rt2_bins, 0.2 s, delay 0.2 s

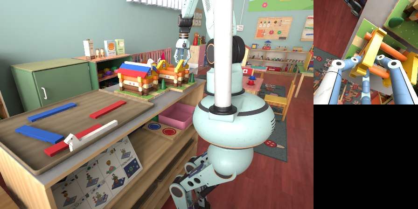R 306 -299 990, 0 2 -100, 100 0 0, 28, tips 0 -20 148, 19 13 147, -20 12 147. Base. Camera -218 783 1197, 51 -76 -40, -83 -56 1

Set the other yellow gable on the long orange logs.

0 129 129 125 128 128 128 231 128 128 128 128 128 128 128 128 128 128 128 128
